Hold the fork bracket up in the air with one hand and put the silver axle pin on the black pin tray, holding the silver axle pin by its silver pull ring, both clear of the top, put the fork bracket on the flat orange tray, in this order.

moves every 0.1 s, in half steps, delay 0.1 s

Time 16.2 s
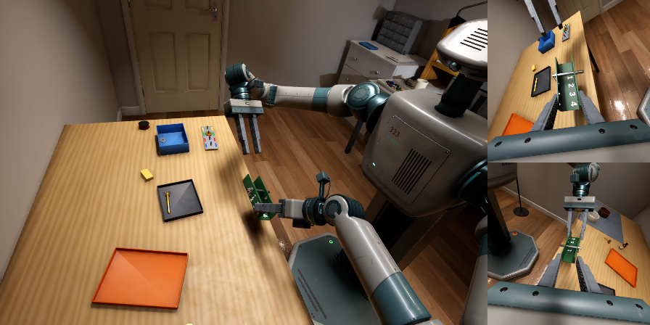C540 R521634417531566431420479444038e540634524 L530655381448564556585545527050e595614263

R525498444506456491500 L517480490489542518500
R525498444506456491500 L518482488491542518500
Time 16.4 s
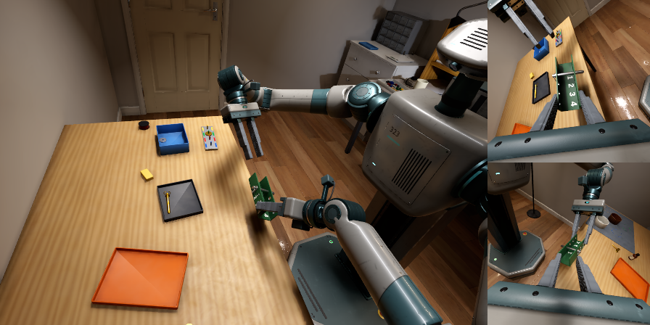C540 R522634413538566436426481436038e536634519 L531654380451564560585549517050e596612262

R525496444506454491500 L518482486491542518500
R525498442506456493500e440480398 L518480488491542518500
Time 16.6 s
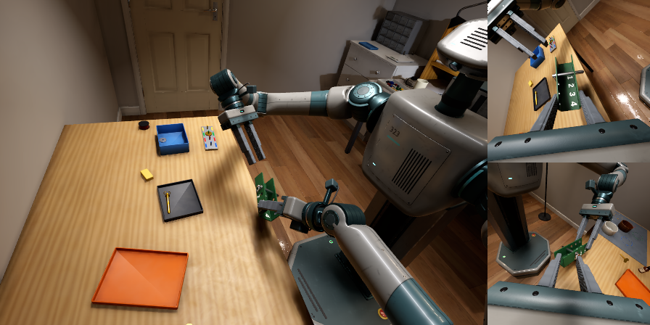C540 R524634408549566443435484426038e530635509 L532653379456563564584554504050e598607260

R532504442506456493500e446464412 L516482488489542518500
R536514447506464493500e460460438 L518482488489542518500
